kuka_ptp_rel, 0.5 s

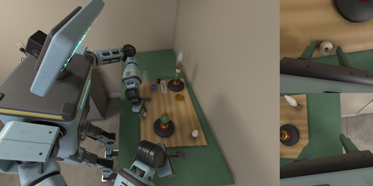R joints 85 57 -63 121 -119 85 50, 502 -251 953, 40 8 -91, 16 -99 -1, 76. L joints 100 37 -111 123 -134 68 77, 401 119 795, 28 -10 -95, -36 -93 -1, 61. Torso joints 440. Base. Camera 419 -413 1598, -3 68 -74, 100 -4 -8

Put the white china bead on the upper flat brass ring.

L: PTP_REL {A1 -0.64, A2 -0.12, A3 -0.14, A4 -0.66, A5 -0.51, A6 -0.53, A7 -0.14}
L: GRIP(32.9)
